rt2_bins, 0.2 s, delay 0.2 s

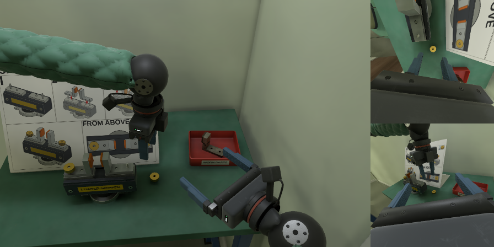R 552 -247 1076, 66 75 -7, 75 -66 4, 110. L 648 -91 1013, -1 5 -100, 99 -10 -2, 45. Camera 160 -253 1539, 74 10 -66, 15 -99 2

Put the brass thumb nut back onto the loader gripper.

0 128 128 128 128 128 128 0 129 126 112 126 126 189 150
